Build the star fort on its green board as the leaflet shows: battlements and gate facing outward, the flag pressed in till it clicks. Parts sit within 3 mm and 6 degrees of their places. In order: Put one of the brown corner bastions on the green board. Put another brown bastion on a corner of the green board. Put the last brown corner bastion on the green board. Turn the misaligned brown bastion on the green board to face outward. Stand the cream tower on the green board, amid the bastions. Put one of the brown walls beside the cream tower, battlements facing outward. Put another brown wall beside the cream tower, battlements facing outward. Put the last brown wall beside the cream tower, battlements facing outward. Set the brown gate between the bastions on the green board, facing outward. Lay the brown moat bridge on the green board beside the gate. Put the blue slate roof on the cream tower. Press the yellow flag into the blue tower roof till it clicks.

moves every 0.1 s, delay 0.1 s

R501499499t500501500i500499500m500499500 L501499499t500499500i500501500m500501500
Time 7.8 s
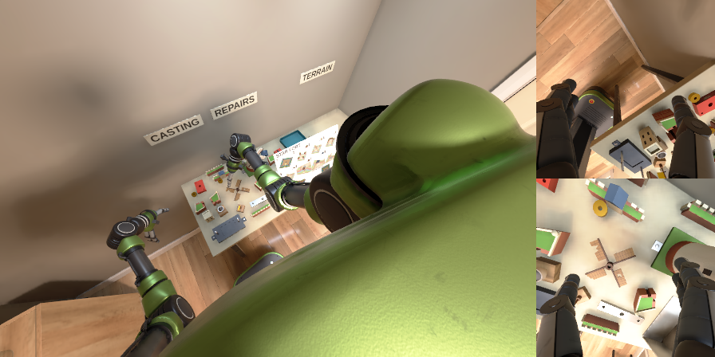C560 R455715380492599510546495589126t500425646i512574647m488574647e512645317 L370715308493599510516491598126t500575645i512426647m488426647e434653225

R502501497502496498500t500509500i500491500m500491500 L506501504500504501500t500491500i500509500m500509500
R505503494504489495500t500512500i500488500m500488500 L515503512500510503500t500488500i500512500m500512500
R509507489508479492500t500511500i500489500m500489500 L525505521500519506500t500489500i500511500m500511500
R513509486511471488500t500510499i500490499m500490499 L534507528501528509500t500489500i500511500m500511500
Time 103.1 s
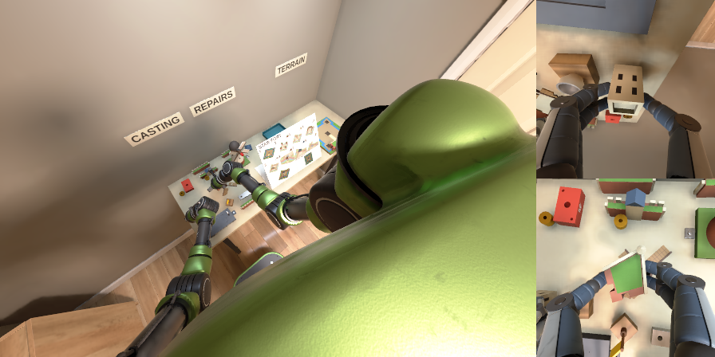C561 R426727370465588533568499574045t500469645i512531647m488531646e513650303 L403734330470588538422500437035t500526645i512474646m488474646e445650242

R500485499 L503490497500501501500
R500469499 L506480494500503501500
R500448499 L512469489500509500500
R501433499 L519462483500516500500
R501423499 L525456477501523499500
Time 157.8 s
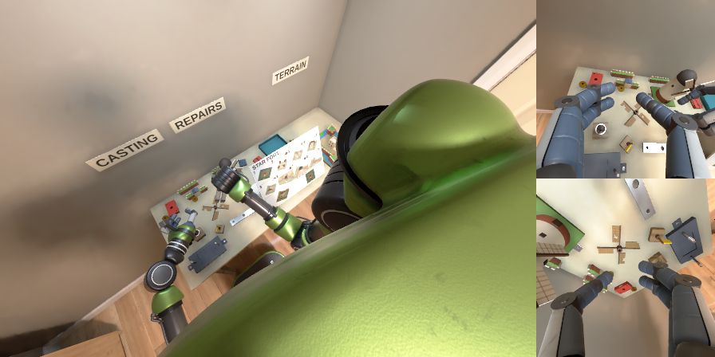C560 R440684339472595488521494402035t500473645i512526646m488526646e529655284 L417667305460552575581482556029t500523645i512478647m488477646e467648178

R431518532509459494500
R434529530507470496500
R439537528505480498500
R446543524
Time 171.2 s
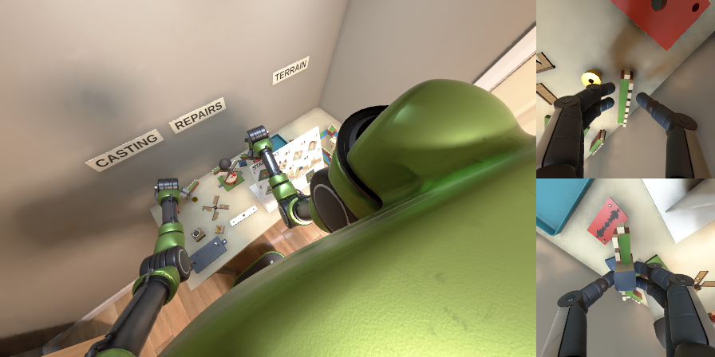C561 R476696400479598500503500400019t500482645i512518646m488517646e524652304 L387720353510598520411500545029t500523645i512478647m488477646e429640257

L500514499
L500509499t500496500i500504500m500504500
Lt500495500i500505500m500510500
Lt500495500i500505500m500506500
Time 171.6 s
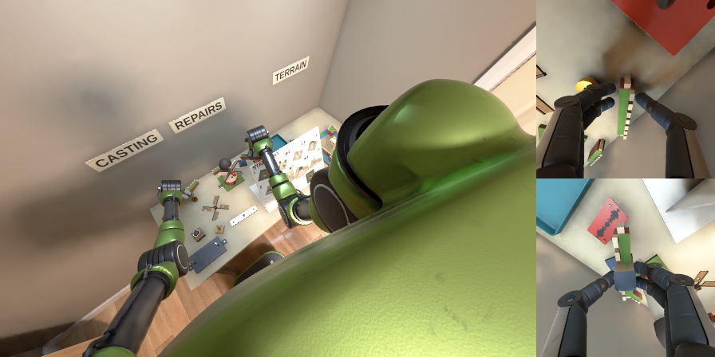C561 R476696400479598500503500400019t500482645i512518646m488517646e524652304 L387725353510598518411500546023t500521645i512480647m488480647e428638261

L500500498t500495500i500505500m500505500
Lt500495500i500505500m500504500
Lt500497499i500502499m500503499
Lt500492497i500506498m500507498
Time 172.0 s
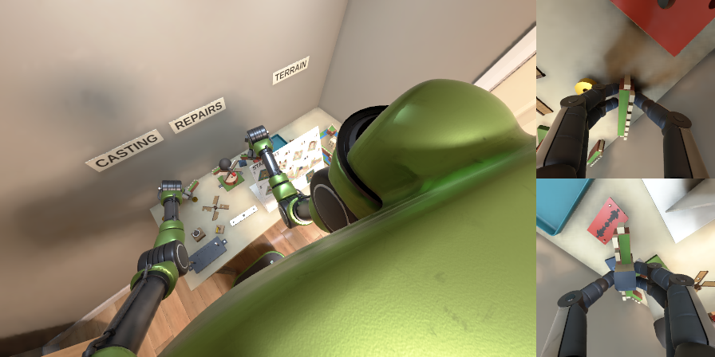C561 R476696400479598500503500400019t500482645i512518646m488517646e524652304 L387725353510598518411500546015t500517646i512484647m488484647e428638261

Lt500487494i500510496m500511496
L500499499t500487494m500511496
Lt500487494i500511496m500512495
Lt500487495
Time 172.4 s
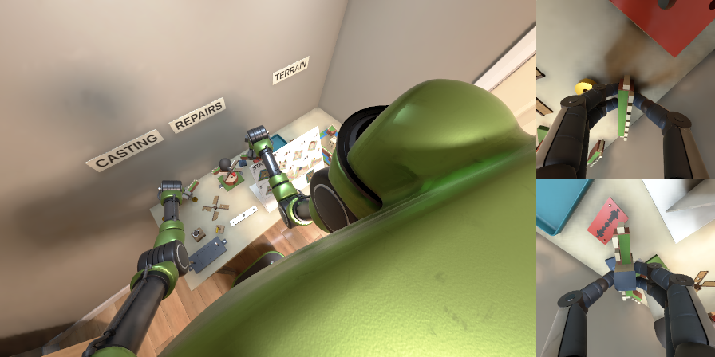C561 R476696400479598500503500400019t500482645i512518646m488517646e524652304 L387725353510598518411500545013t500515644i512485646m488485646e428638261

Rt500512495i500491497m500489496
hold
hold
R500485499500499500500 L501488498
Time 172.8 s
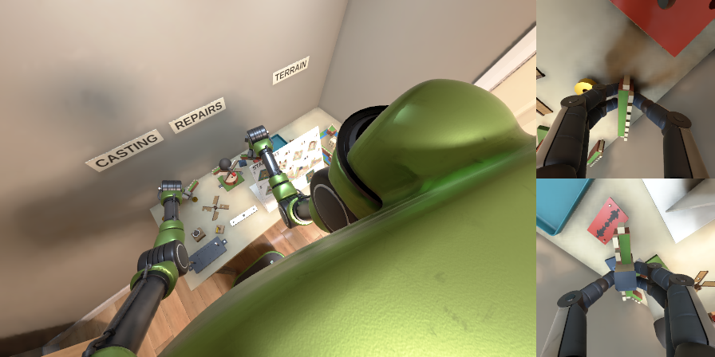C561 R476696400479598500503500400019t500482645i512518646m488518646e524652304 L387725353510598518411500545013t500515644i512485646m488486646e428638261

R500469499500498500500 L503476498
R500448499500495500500 L508458496498502500500
R500435497500493500500 L515443493496503500500
R495428490500491500500 L518431493495505499500
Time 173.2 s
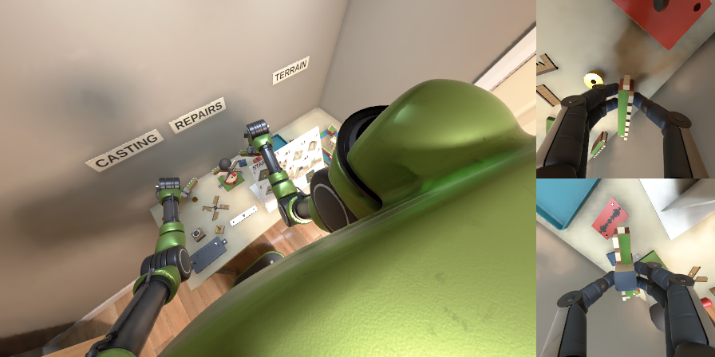C561 R476683400479598499507500400019t500482645i512518646m488518646e523651306 L389714353509598517412501547013t500515644i512485646m488486646e431641256

R490429480500490500500 L520425494496505499500
R481436467500489500500 L518422497498505498500
R475445455499488500500 L517420499499504498500
R469456445499488500500 L515420500501503497500
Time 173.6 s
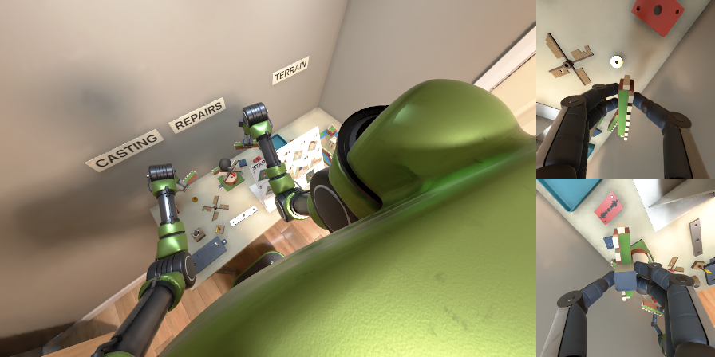C561 R471661391480598497519501402019t500482645i512518646m488518646e520650309 L395690352511598513414503551013t500515644i512485646m488486646e433643254

R466464439499488500500 L514421501501502497500
R464471435499489500500 L512430501502502497500
R465475435499490500500 L510442500
R468479441499492500500 L507463499501501498500
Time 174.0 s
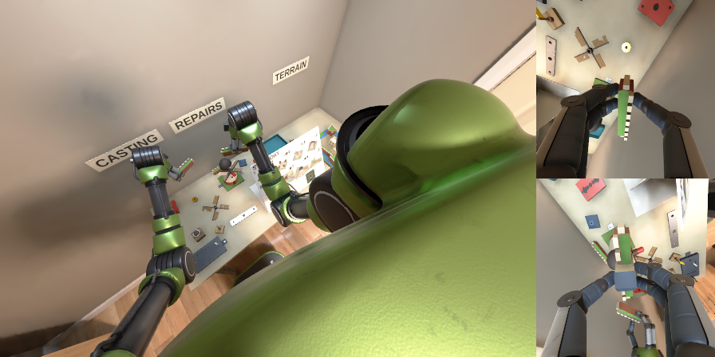C561 R460651371481598494532500405019t500482645i512518646m488518646e517650304 L399666352514598515415504553013t500515644i512485646m488486646e433641258

R474483452500494500500
R483489469
hold
hold
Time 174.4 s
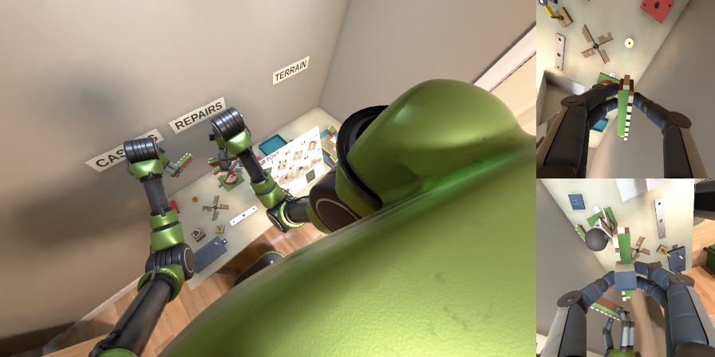C560 R454646360481598493536501407019t500482645i512518646m488518646e514651301 L400661353515598515416505553013t500515644i512485646m488486646e432640259

R500499498499500501500
hold
hold
hold
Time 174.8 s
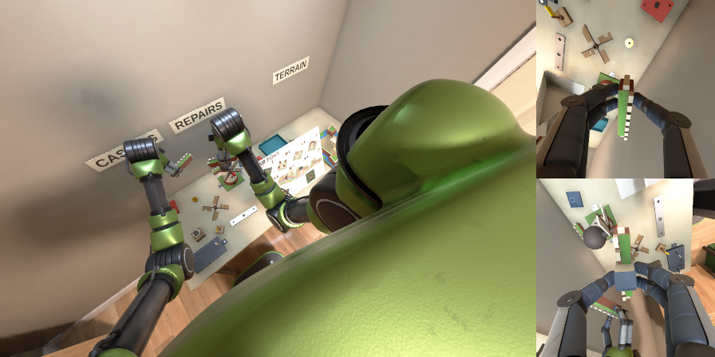C561 R453646359480598492536500407019t500482645i512518646m488518646e514651301 L400661352516598515416505553013t500515644i512485646m488486646e432640259

B500498500
B500494498
B500488496
B499481494
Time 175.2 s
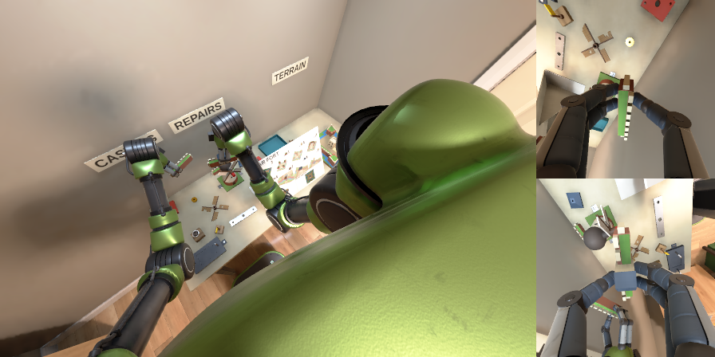C560 R454646359481598492536500407019t500482645i512518646m488518646e515651302 L400661353516598515416505553013t500515644i512485646m488486646e433640260

B499474492
L504498501 B499468490
B498463488
B498458486
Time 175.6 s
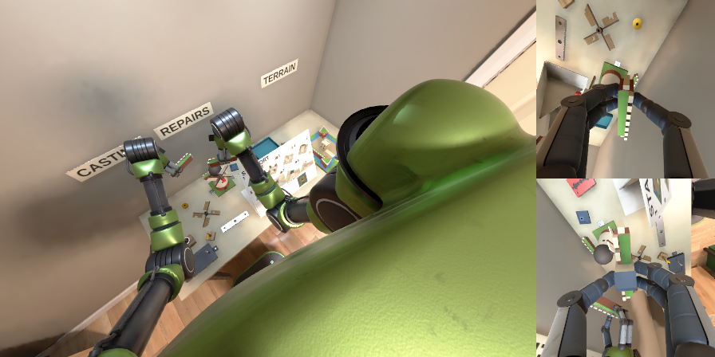C560 R453646359480598492536500407019t500482645i512518646m488518646e515651301 L400661353516598515416505553013t500515644i512485646m488486646e433640260

Lt500488496i500511496m500513495 B498453485
B498448484
B497444482
B497441480
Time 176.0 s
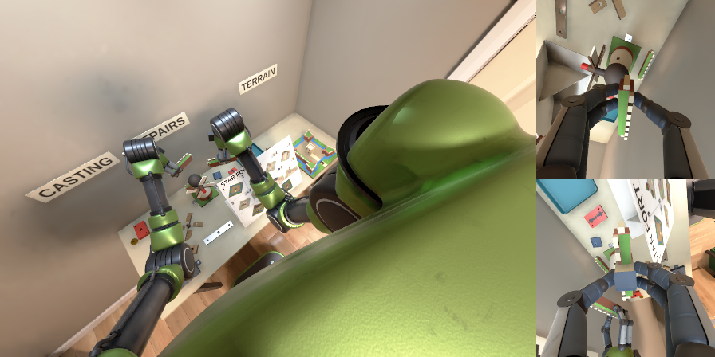C560 R453646359480598492536500407019t500482645i512518646m488518646e512651300 L400661353516598515416505553013t500515645i512485646m488486646e430640257

B497438480
B497435479
B496433479
B496432478
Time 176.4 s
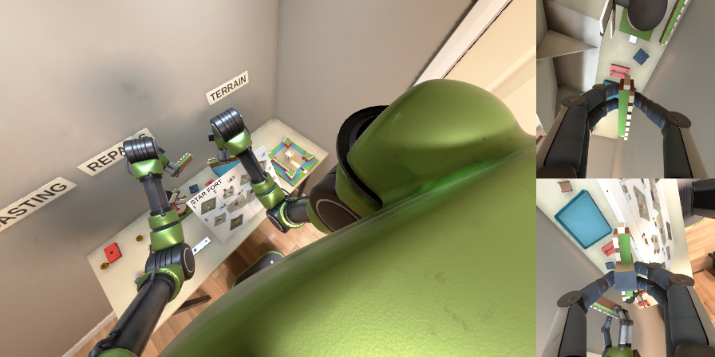C561 R453646359480598492536500407019t500482645i512518646m488518646e515651301 L400661352516598515416505553013t500515645i512485646m488486646e433640259

B496431478
B497431477
B497432478
B497433478
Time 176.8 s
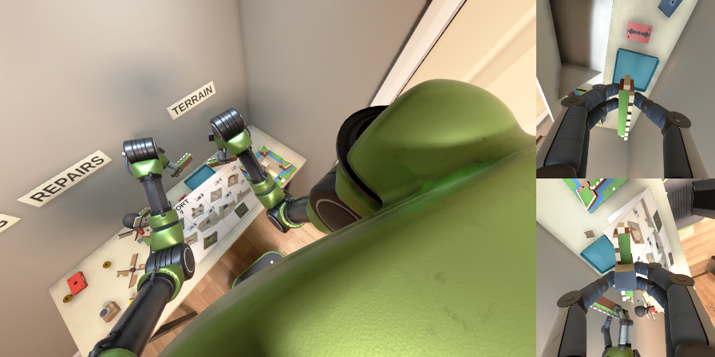C561 R453646359480598492536500407019t500482645i512518646m488518646e514651301 L400661352515598515416505553013t500515645i512485646m488486646e432640259

L499499499501500500500 B496435479
L500499498 B497437480
B497440481
B497444482
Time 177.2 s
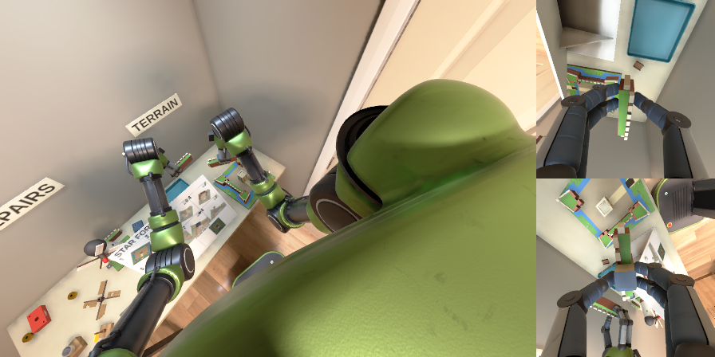C561 R453646359480598492536500407019t500482645i512518646m488518646e511651299 L400661352515598515416505553013t500515645i512485646m488486646e429640256

B497448483
B498453485
B499458487
B499463488
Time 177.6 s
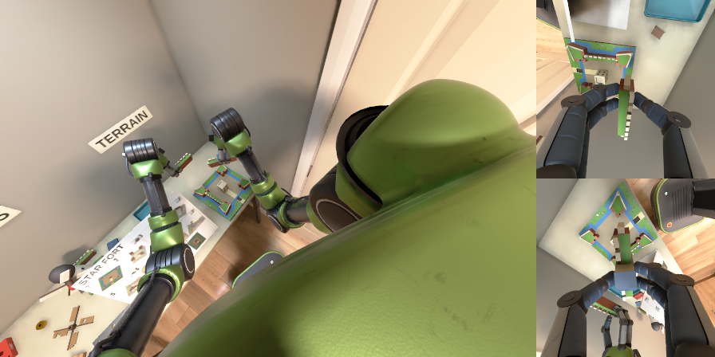C561 R453646359480598492536500407019t500482645i512518646m488518646e513651300 L399661352515598515416505553013t500515645i512485646m488486646e431640258

B499469490
B499475492
B499481494
B499487495
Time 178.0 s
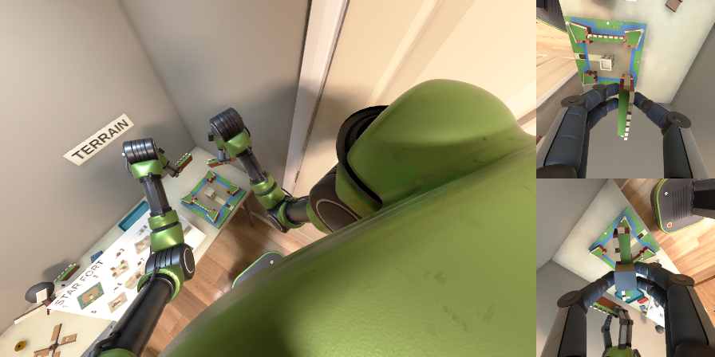C561 R453646359480598492536500407019t500482645i512518646m488518646e513651300 L399661352515598515416505553013t500515645i512485646m488486646e431640258

B499494498
hold
hold
hold
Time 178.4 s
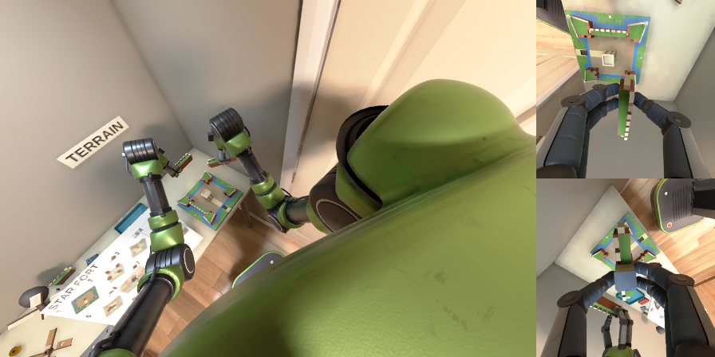C561 R453646359480598492536500407019t500482645i512518646m488518646e514651301 L399661352515598515416505553013t500515645i512485646m488486646e432640259

hold
hold
L502510499
L501524498
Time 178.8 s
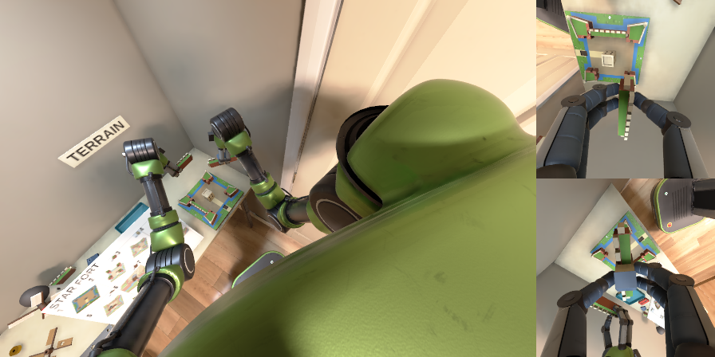C561 R453646359480598492536500407019t500482645i512518646m488518646e514651301 L400662352515598516416505553013t500515645i512485646m488486646e432640259

L499542497
L498554497
L498561497
L499565497501500500500
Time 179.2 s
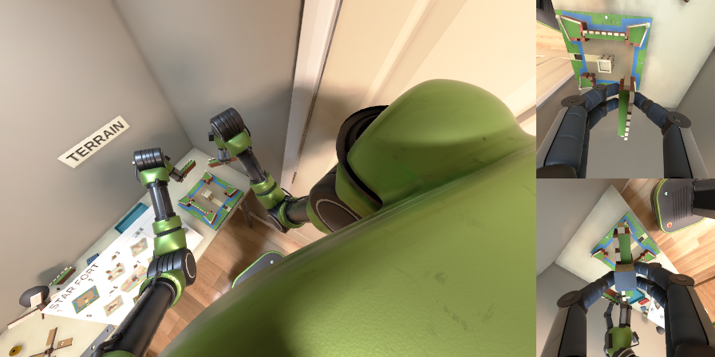C560 R453646359480598492536500407019t500482645i512518646m488518646e514651301 L400678352516598515416505553013t500516645i512485646m488486646e434643255

L499565497
L500564497
L500557497
L500548497
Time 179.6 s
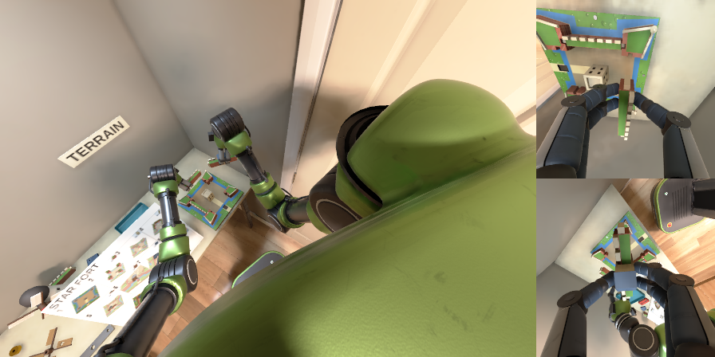C561 R453646359480598492536500407019t500482645i512518646m488518646e514651301 L399699352516598516416505553013t500516645i512485646m488486646e434645252

L500536498
L500526498
L500517499
L500510499
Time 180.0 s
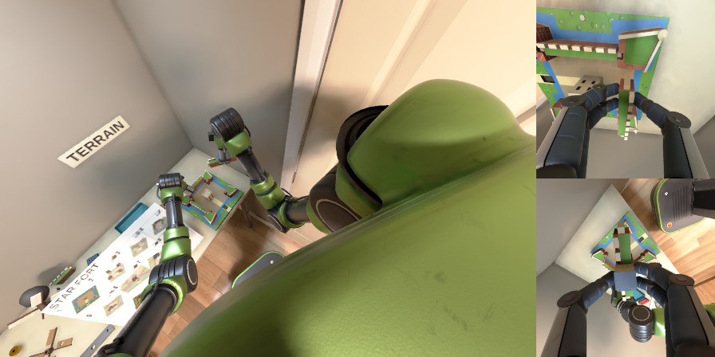C561 R453646359480598492536500407019t500482645i512518646m488518646e514651301 L399710351516597516416505554013t500516645i512485646m488486646e434645252

hold
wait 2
L501500498
L500502498501500501500
L500504498502500502500
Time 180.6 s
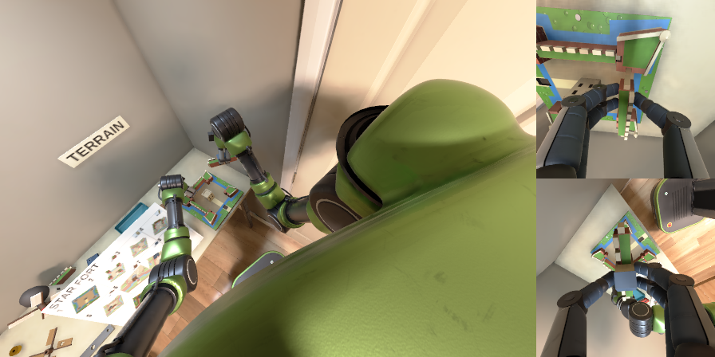C561 R453646359480598492536500407019t500482645i512518646m488518646e514651301 L399712351516597516416505553013t500516645i512485646m488486646e434645252

L499505498502500503500
L500506498
L500506498
L501507498
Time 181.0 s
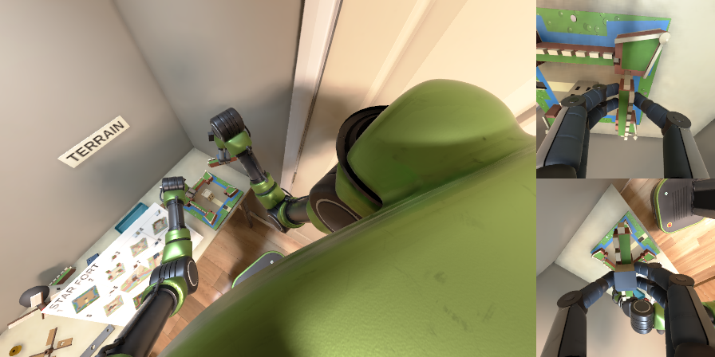C561 R453646359480598492536500407019t500482645i512518646m488518646e514651301 L399713351513598518416502554013t500516645i512485646m488486646e435645251

L500507499
L500506499
L500506499
L500506499
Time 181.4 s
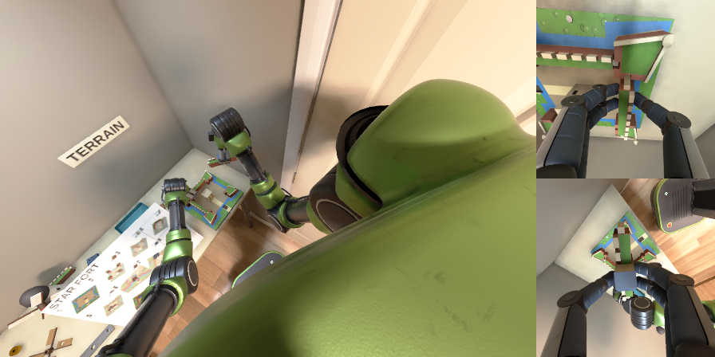C561 R453646359480598492536500407019t500482645i512518646m488518646e514651301 L399716351513598518416501554013t500516645i512485646m488486646e435645251

L500507499
L500506499
L501507499
L501506499
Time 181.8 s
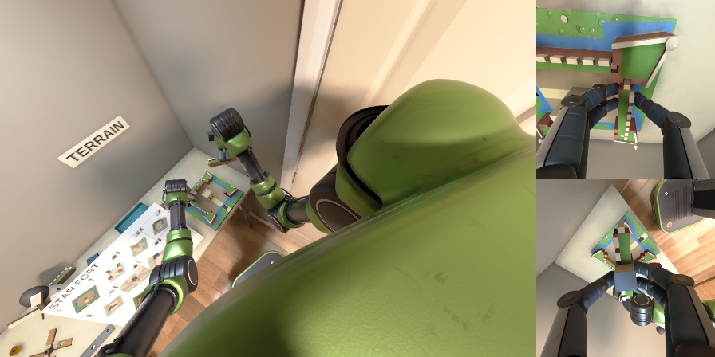C561 R453646359480598492536500407019t500482645i512518646m488518646e514651301 L399719351513598518416501554013t500516645i512485646m488486646e434645252

L501506499
L500506499
L500506499
L500506499
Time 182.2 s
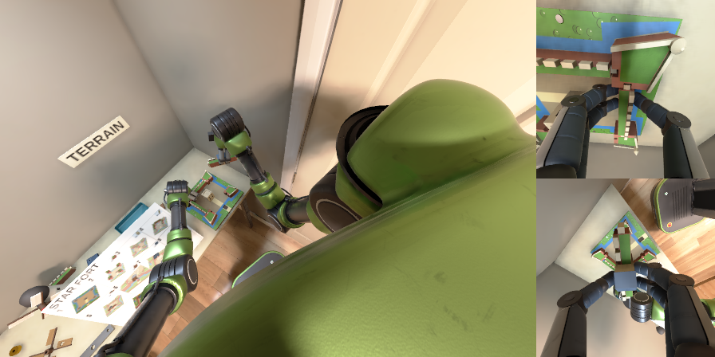C561 R453646359480598492536500407019t500482645i512518646m488518646e514651301 L399721351513598518416501554013t500516645i512485646m488486646e434644252

hold
hold
Ri500492498
hold
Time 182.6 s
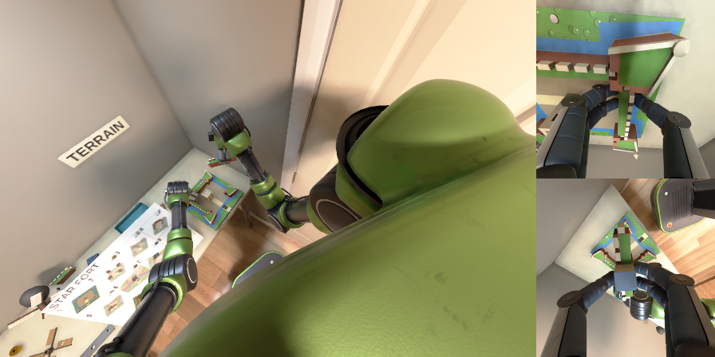C560 R453646359480598492536500407019t500482645i512518646m488518646e514651301 L399722351513598518416501554013t500515645i512485646m488486646e434644253

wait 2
Lt500491497i500508497m500510496
Lt500497499i500503499m500503499
Lt500501500i500499500m500499500
Lt500502500i500498500m500498500
Lt500503500i500497500m500497500
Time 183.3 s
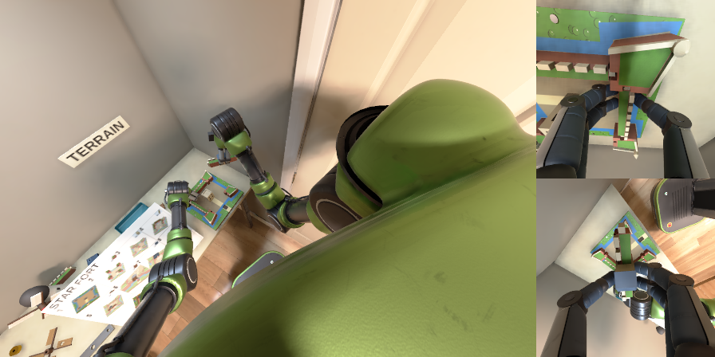C560 R453646359480598492536500407019t500482644i512518646m488518646e514651301 L399722351513598518416501554016t500517645i512484646m488484646e434644253

Lt500504500i500496500m500496500
Lm500497500
Lm500497500
Lm500498500
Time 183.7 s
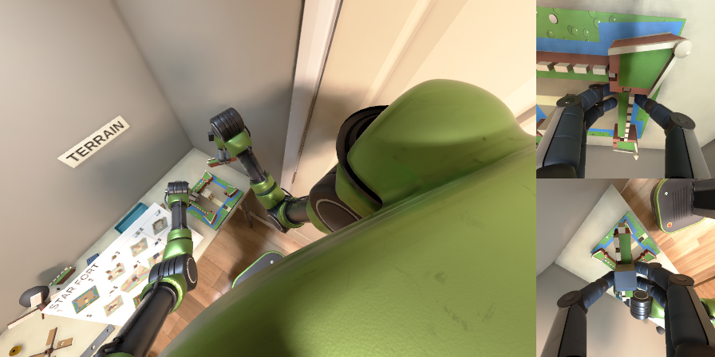C561 R453646359480598492536500407019t500482644i512518646m488518646e514651301 L399722351513598518416501554024t500521645i512480646m488480646e434644253

L500495499t500501500i500499500
L500489499m500499500
L500482499
L501476499
L501468499
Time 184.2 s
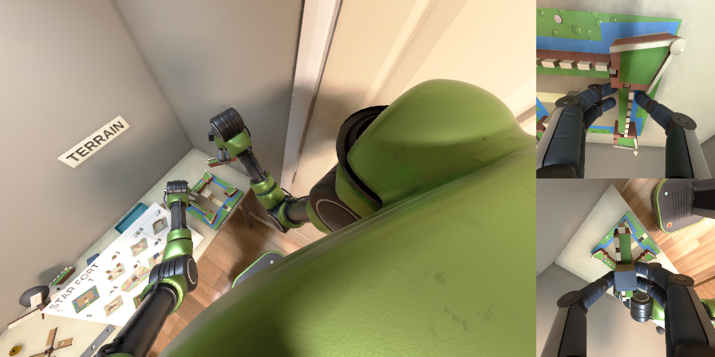C561 R453646359480598492536500407019t500482644i512518646m488518646e514651301 L399719351513598518415501553025t500522645i512479646m488479646e435645251

L501460499
L500446499
L500433499t500502500i500498500m500498500
L501424496502498499500
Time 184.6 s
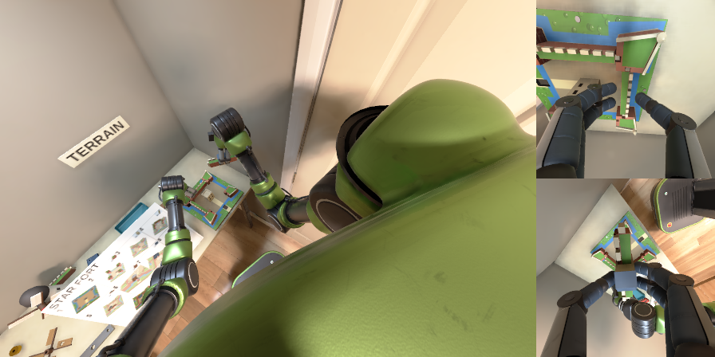C561 R453646359480598492536500407019t500482644i512518646m488518646e514651301 L399705351513598518415501553025t500522645i512479646m488479646e435646250

L503423491504495498500
L508428481508491497500
L512435469511487496500
L516445457515484496500
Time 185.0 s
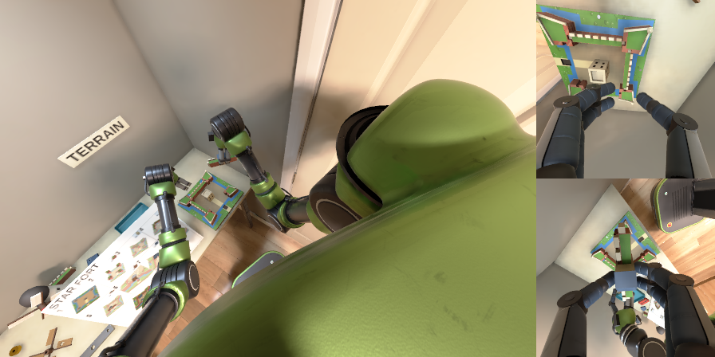C561 R453646359480598492536500407019t500482644i512518646m488518646e514651301 L400680348513596525412500548029t500524645i512478646m488477647e437648245

L519453448517481497500
L523460440519479497500
L526464435520478498500
L528467431520478499500
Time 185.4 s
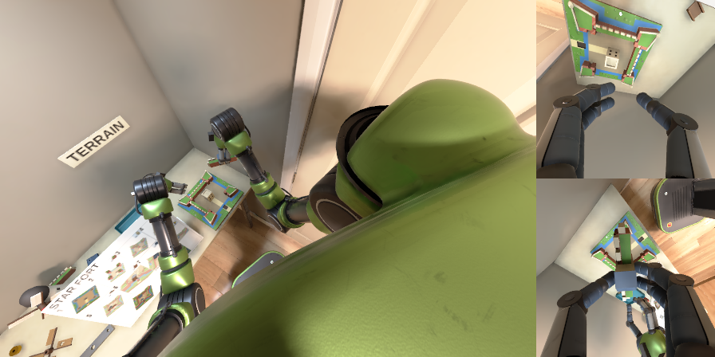C561 R453646359480598492536500407019t500482644i512518646m488518646e514651301 L405666334510590543405496531029t500524645i512477646m488477647e442653231

L527469431519480501500
L525473438516483501500
L520478449512487501500
L513486468
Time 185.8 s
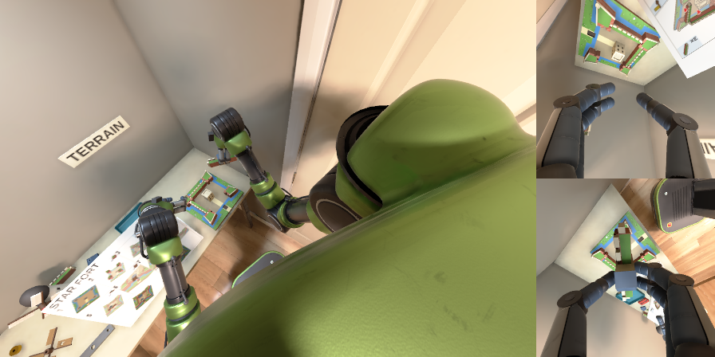C560 R453646359480598492536500407019t500482644i512518646m488518646e514651302 L413655313497578562401492506029t500524645i512477646m488477647e450656205

L506493484
hold
hold
hold
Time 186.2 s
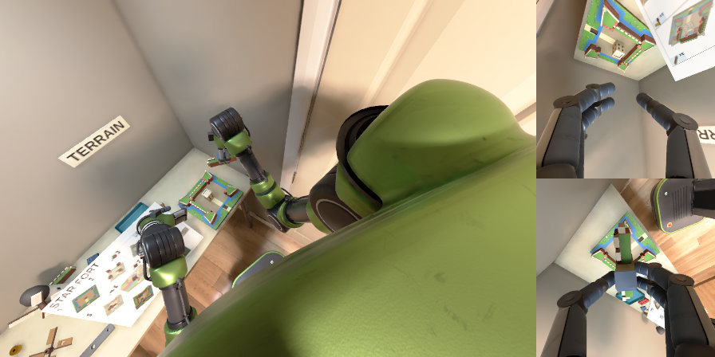C560 R453646360480598492536500407019t500482644i512518646m488518646e514651302 L416651306493575566400491499029t500524645i512477646m488477647e452655195

hold
hold
hold
L501500498
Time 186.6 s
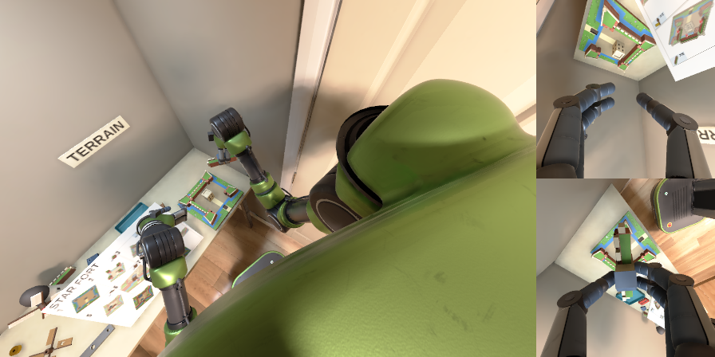C560 R453646359480598492536500407019t500482644i512518646m488518646e514651302 L416651305493575566400491499029t500524645i512477646m488477647e452654195

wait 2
L501500499
hold
Ri500490497
hold
B501503501
B503509505
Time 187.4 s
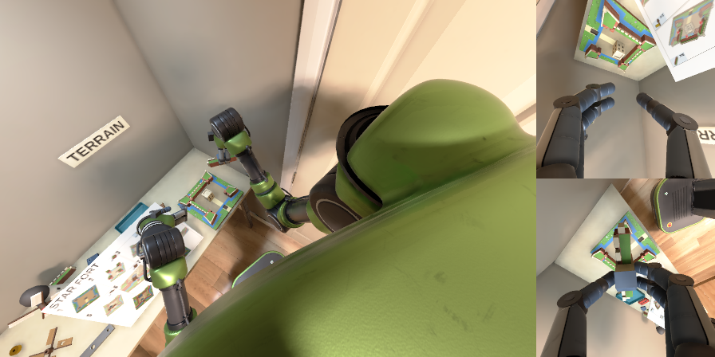C560 R453646359480598492536500407019t500482644i512518646m488518646e514651302 L417652305493575566400491499029t500524645i512477646m488477647e452654195

B507519511
B511529518
B514539523
B517547527
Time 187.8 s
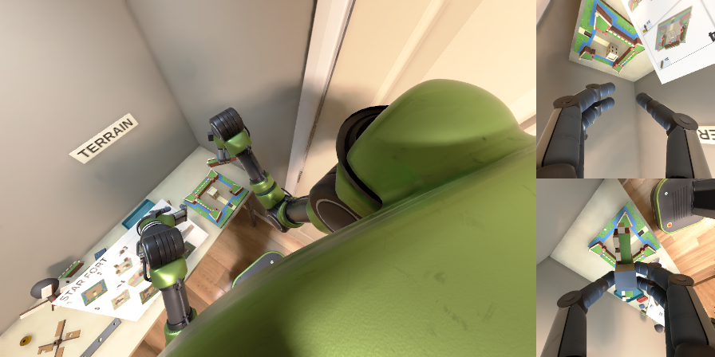C561 R451646359480598492536500407019t500482644i512518646m488518646e508651300 L415651305492575566400491499029t500524645i512477646m488477647e447654192

B519554531
B521559535
B521563537
B522564537
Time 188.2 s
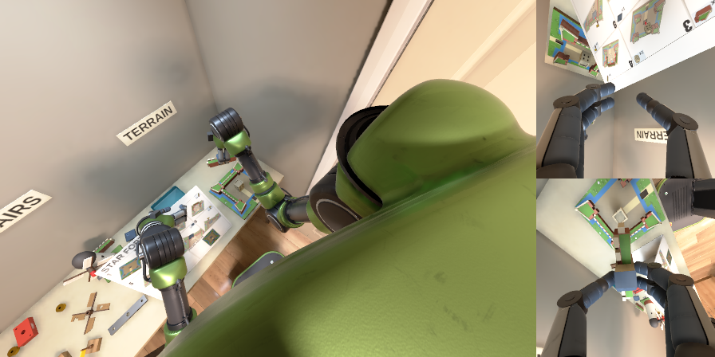C561 R453646359480598492536500407019t500482644i512518646m488518646e509651300 L416652305493575566400491499029t500524645i512477646m488477647e449654192

B522564537
B522563537
B520560536
B519555533
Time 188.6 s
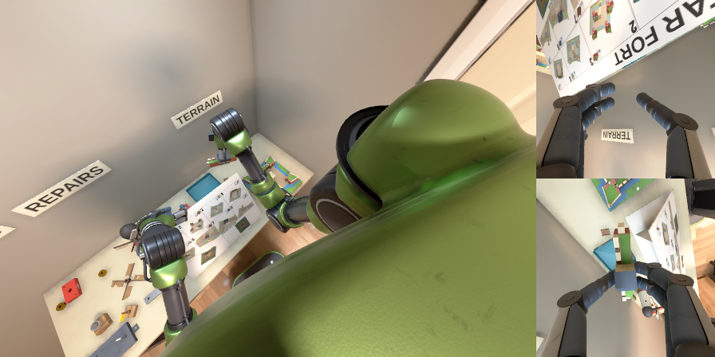C560 R453646359480598492536500407019t500482644i512518646m488518646e510651300 L417652305493575566400491499029t500524645i512477646m488477647e450654193

B517549529
B515541524
L504499501500500501500 B512532519
B508523514
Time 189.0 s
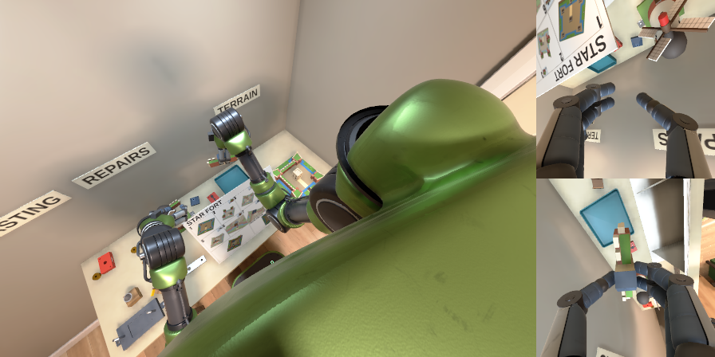C560 R454646360481598492536500407019t500482644i512518646m488518646e514651302 L417652305493575566400491499029t500524645i512477646m488477647e452654194

B504513508
hold
hold
L503499500
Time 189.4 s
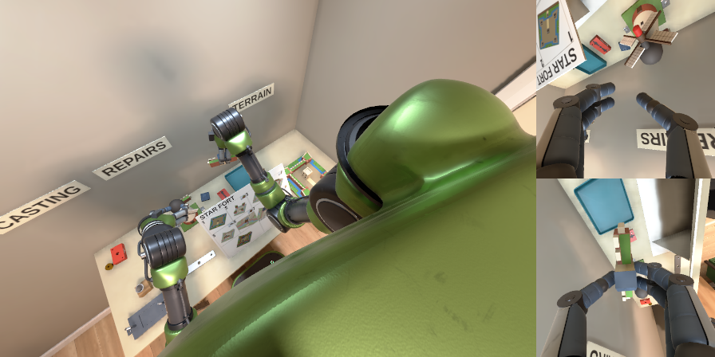C560 R454646360480598492536500407019t500482644i512518646m488518646e515651302 L418652306493575566400491499029t500524645i512477646m488477647e453654195

hold
hold
hold
hold
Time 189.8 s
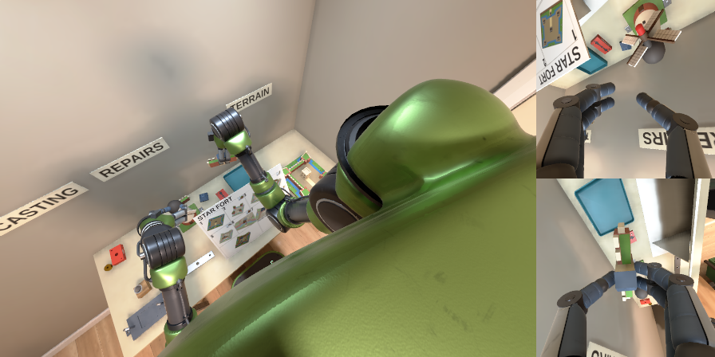C560 R453646359480598492536500407019t500482644i512518646m488518646e513651301 L416652305492575566400491499029t500524645i512477646m488477647e451654194

hold
hold
L496503501501494495500
L488508502503487489500
